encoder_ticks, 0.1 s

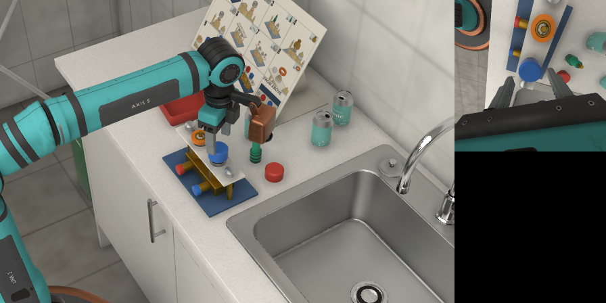R joints -20 -10 98 0 92 57, 519 163 163, 0 0 -100, 60 80 0, 62. Camera 318 -1035 1335, 13 70 -71, 99 -17 2
1824,1932,3165,2047,3096,2692,62

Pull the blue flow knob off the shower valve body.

1824,1930,3185,2047,3079,2692,62
